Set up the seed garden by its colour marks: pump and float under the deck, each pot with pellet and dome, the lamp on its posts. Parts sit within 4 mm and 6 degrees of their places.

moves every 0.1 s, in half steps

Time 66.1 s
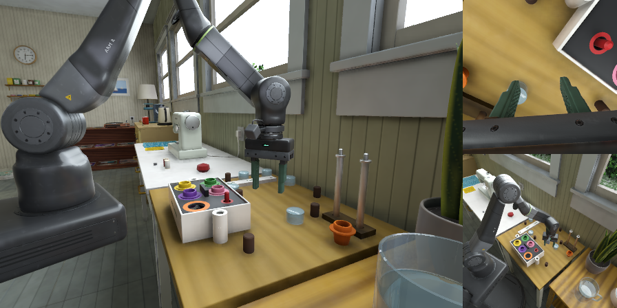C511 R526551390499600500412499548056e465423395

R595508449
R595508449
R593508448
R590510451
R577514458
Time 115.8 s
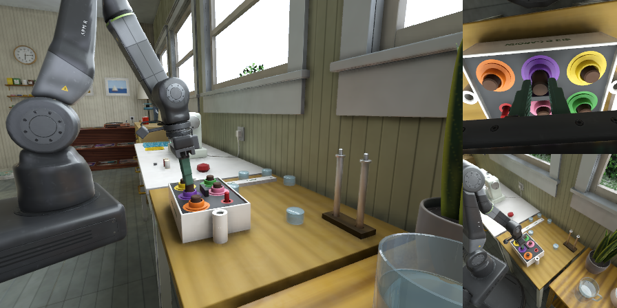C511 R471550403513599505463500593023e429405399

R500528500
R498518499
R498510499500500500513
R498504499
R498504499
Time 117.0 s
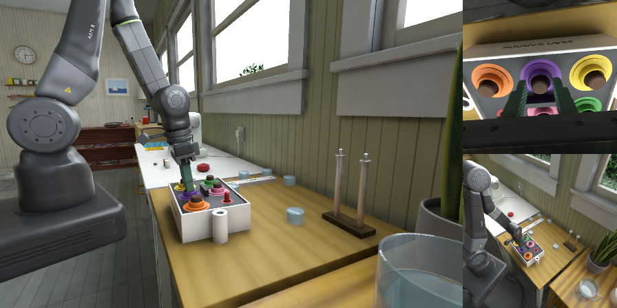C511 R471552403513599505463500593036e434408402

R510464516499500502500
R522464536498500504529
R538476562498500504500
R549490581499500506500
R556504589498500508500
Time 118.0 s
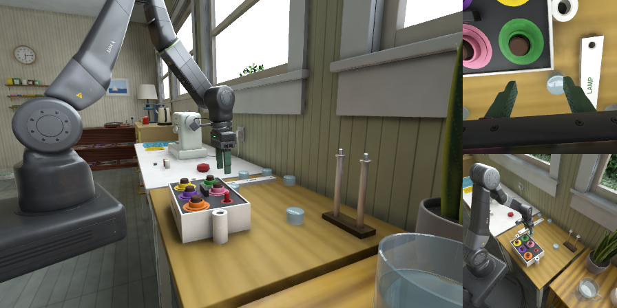C511 R495552442503600501464500593065e443416419

R542534568500500504500
R531534549498500504500
R516530526499500502500
R505522512
R501510503
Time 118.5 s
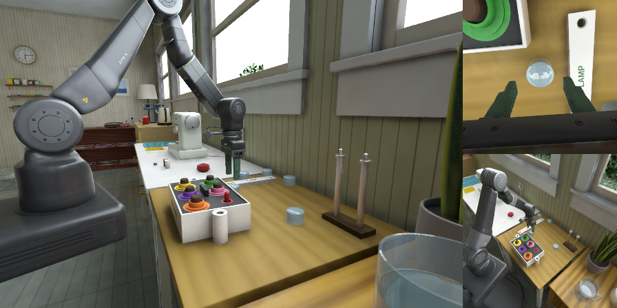C511 R501560451500600500464500593065e451426429

hold
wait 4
R496498498
hold
hold
hold
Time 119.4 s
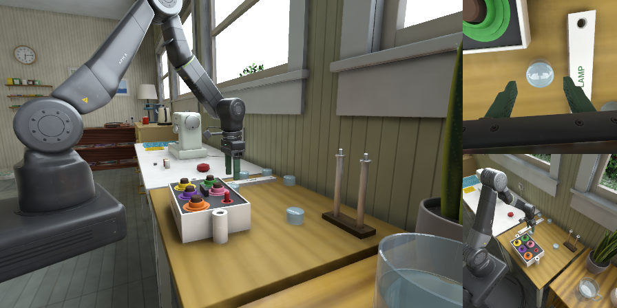C511 R501560451500600500464500593065e451426429

R498508499
R498520499
R498536499
R498544499
R498542499
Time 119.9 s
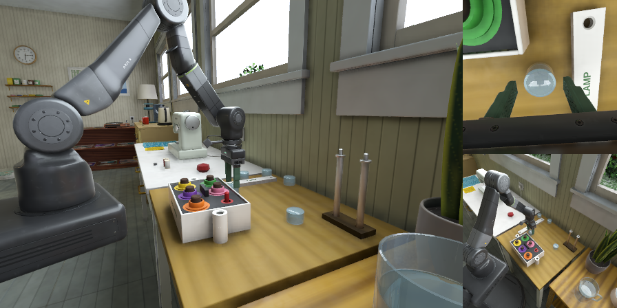C511 R501568451500600500464500593065e455430432

R498534499
R499524497
R499512497
R498504499
hold
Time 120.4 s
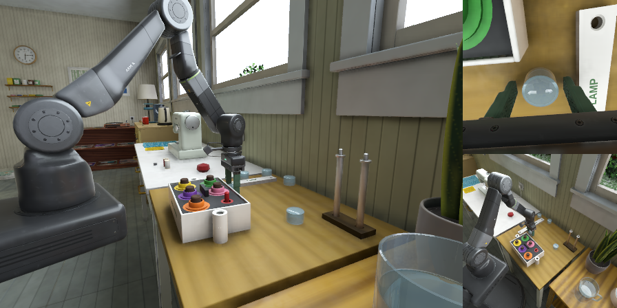C511 R501573451500600500464500593065e457434434

hold
R500500500500500500478
hold
hold
hold
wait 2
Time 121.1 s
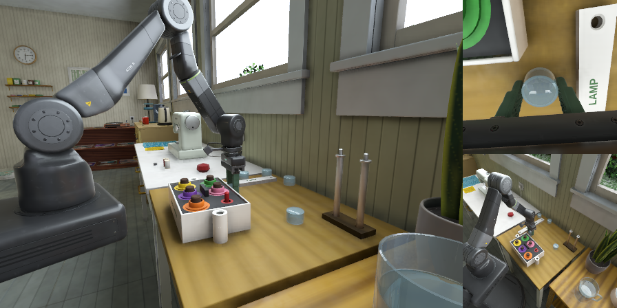C511 R501573451500600500464500593046e457434435

R498484499500500500496
R497466496
R495436493
R490412488
R479402476
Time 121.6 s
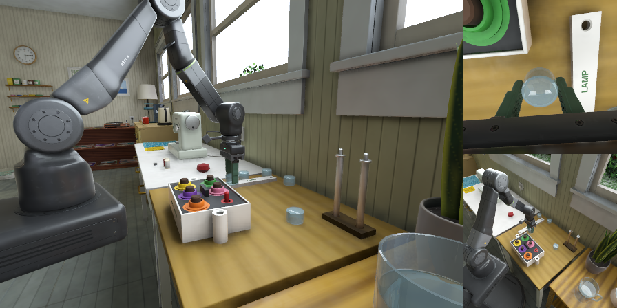C511 R500560450500600500464500593046e451426429

R467406459
R452428440
R442454428
R443480431
R451494442
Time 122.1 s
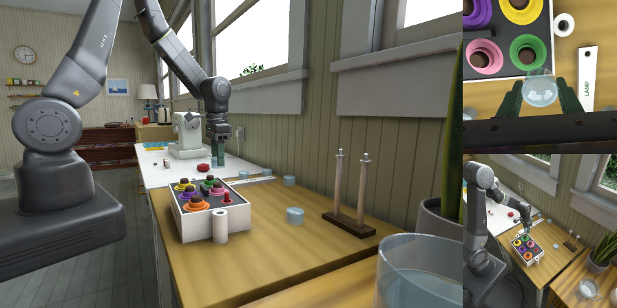C511 R488544435500600500464500593046e437412413

R466506461
R480512477
hold
R499502497
R500500500
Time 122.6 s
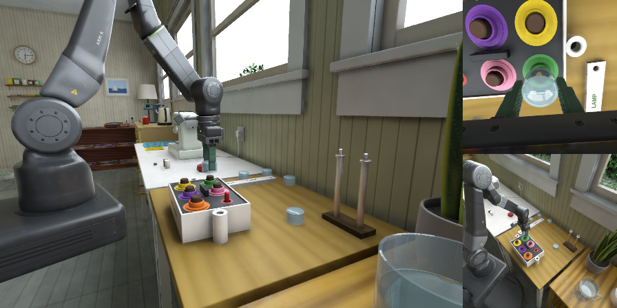C511 R483546429500600500464500593046e435410411

hold
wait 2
R498506499
R496514498
R498524499
R498532499
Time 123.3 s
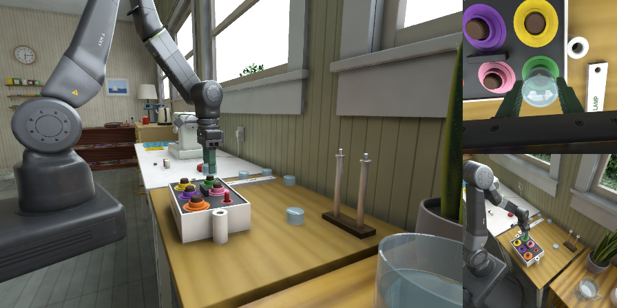C511 R483549429500600500464500593046e437412413

R498532499
R498524499
R498516499
R498510499500500500513
R498504499
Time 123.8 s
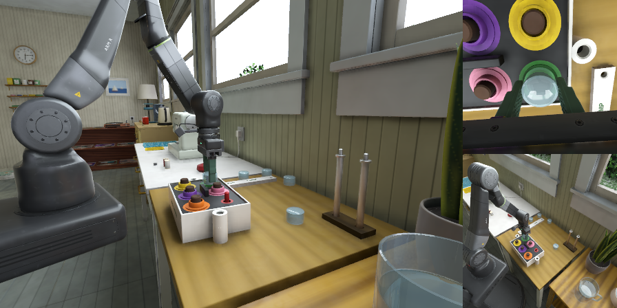C511 R483555429500600500464500593046e442415417

R498500499
R498500499
hold
hold
hold
R498484499
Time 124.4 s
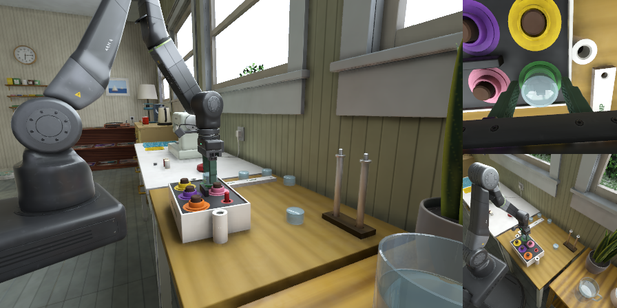C511 R483556429500600500464500593059e442415417

R499470497
R504454496
R516448490500500500506
R541460476
R569482461
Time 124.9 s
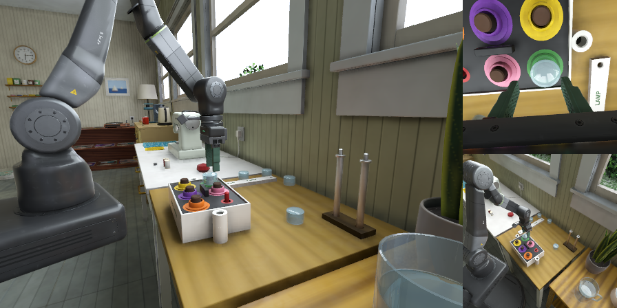C511 R487545427500600500464500593059e437411410

R587502452
R595512449
R596518448
R594520447
R594522447
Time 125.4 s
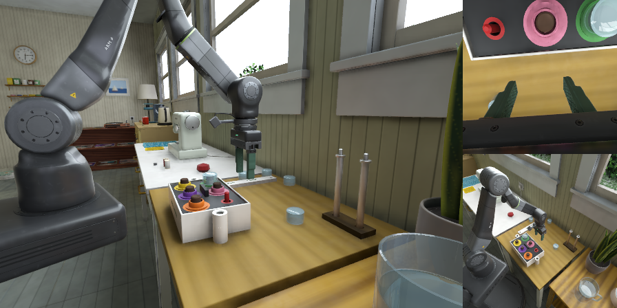C511 R513548413499600500464500593065e454418406

R593524448
R591526449
R588528450
R575528457
R559526467
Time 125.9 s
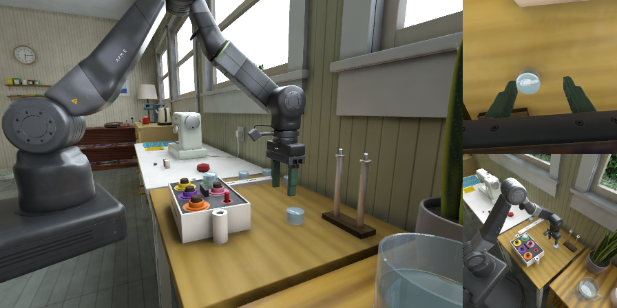C511 R535555401499600500464500593065e472431401

R538520479
R519516489
R506508496
hold
hold
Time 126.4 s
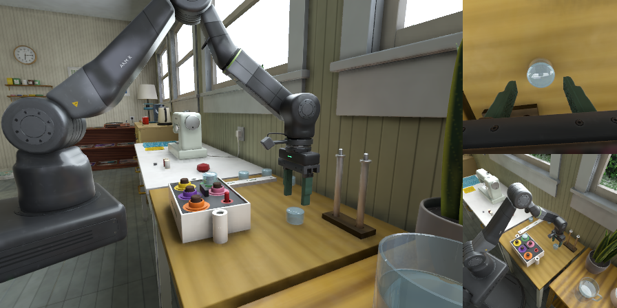C511 R543560397500600500464500593065e477436399

hold
hold
hold
R496498503
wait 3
R497508501
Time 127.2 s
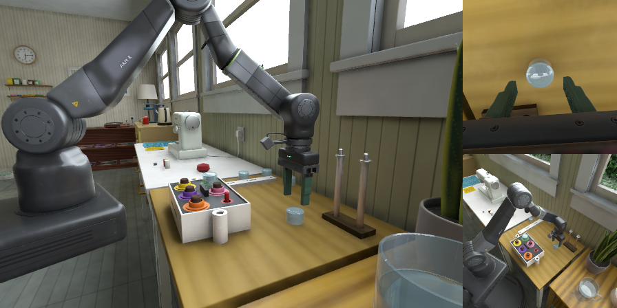C511 R543560397500600500464500593065e477436400

R496520500
R496534500
R498542499
R497542501
R499534502
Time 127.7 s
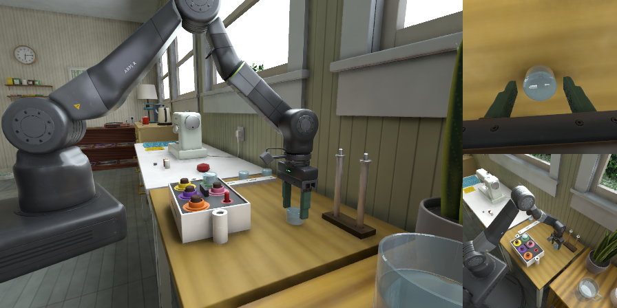C511 R543570398500600500464500593065e481441401

R497522501
R498512499
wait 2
R497498501500500500478
R497500501
hold
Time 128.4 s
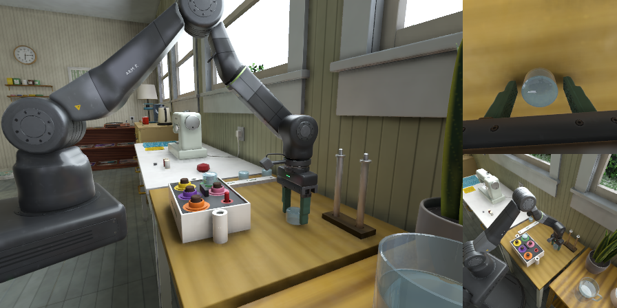C511 R543573398500600500464500593065e483443401

hold
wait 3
R498498499500500500496
hold
hold
hold
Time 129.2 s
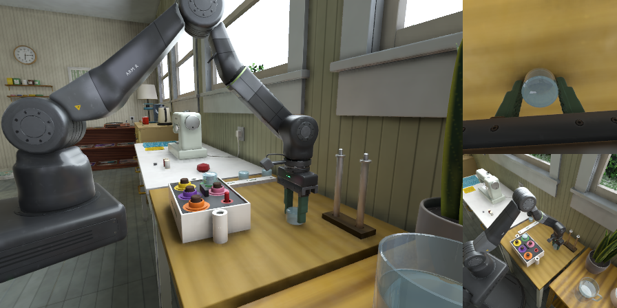C511 R543573397499600500464500593046e483443401

R497486501
R494468499
R481444497
R467426495
R442422491
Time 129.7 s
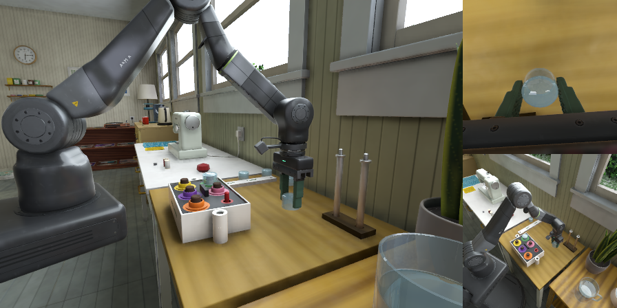C511 R538560397500600500464500593046e477435400

R422428485
R410440484
R403452484
R396464484
R395470481
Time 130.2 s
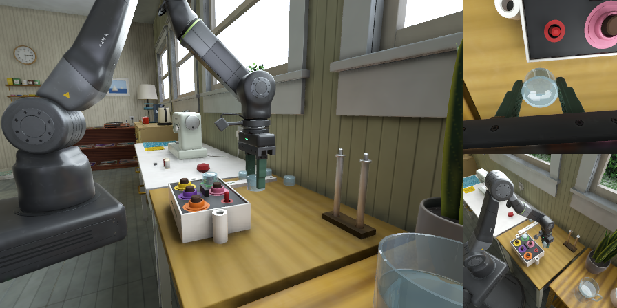C511 R513547392500600500464500593046e457418396

R394474480
R393476482
R395482483
R399488483
R416500485
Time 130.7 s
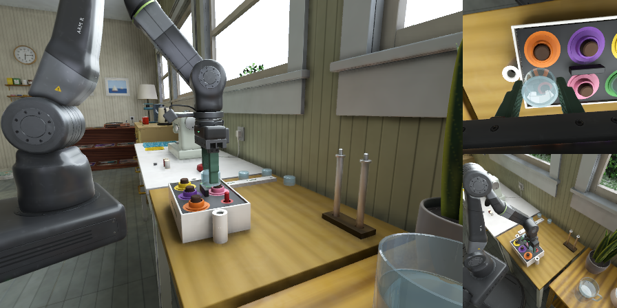C511 R485543387500600500464500593046e437407391

R437510488
R461516494
R481516497
R494510499
hold
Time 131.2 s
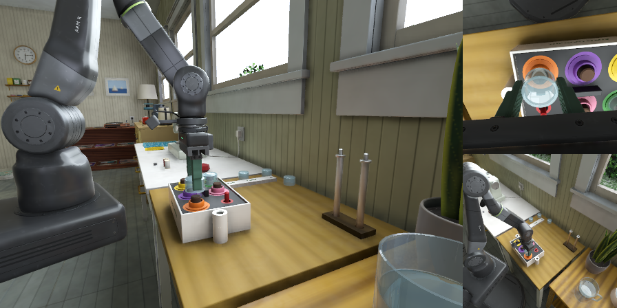C511 R478546385500600500464500593046e434406391

R500500500
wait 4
R500500500
hold
hold
hold
R499506502
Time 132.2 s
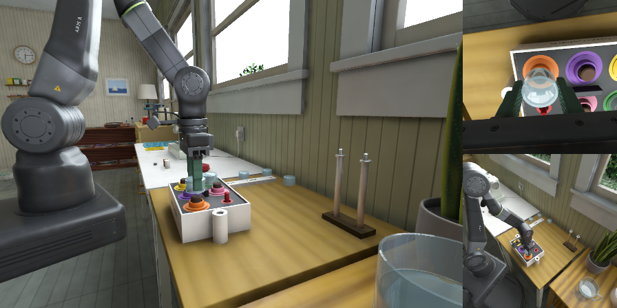C511 R479546385500600500464500593046e435406391

R499514502
R500524500
R498532499
R500532500
R497526501
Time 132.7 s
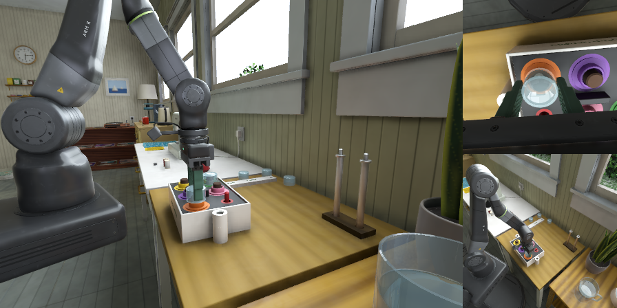C511 R479552385499600500464500593046e442410393

R497516501
R497510501501500498513
hold
R498502499
hold
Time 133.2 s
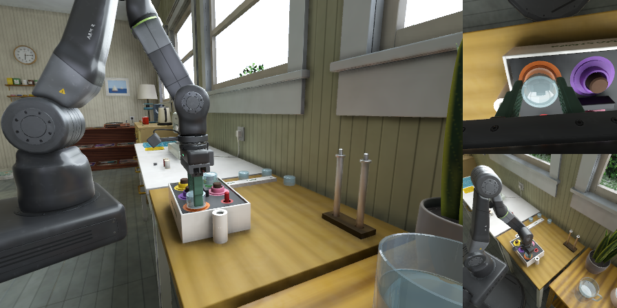C511 R479556385500600500464500593052e445411394

R500500500
hold
hold
hold
R497486501
R499468502
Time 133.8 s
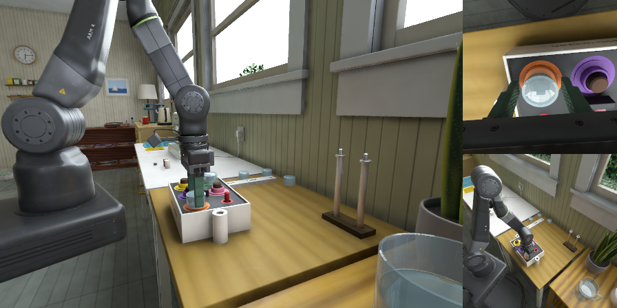C511 R479555385500600500464500593059e444411394

R501446507
R504436518500500500506
R513444549
R525464580
R531484598
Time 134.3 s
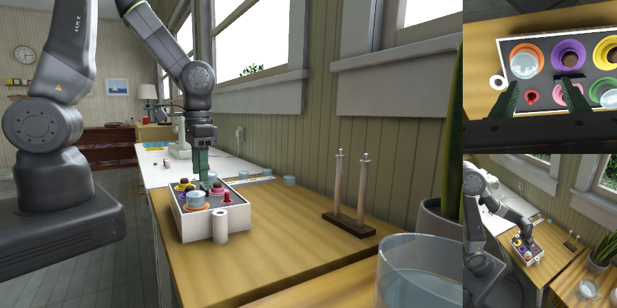C511 R482542395500600500464500593065e431405394

R533498604
R532510606
R532516606
R532518606
R533516604
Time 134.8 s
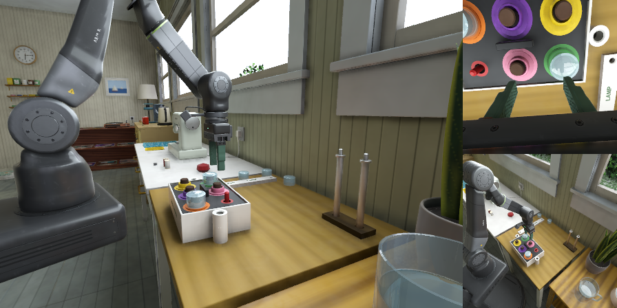C511 R491544424500600499464501593065e438411408

R533516604
R533518604
R533518604
R533516604
R531516603
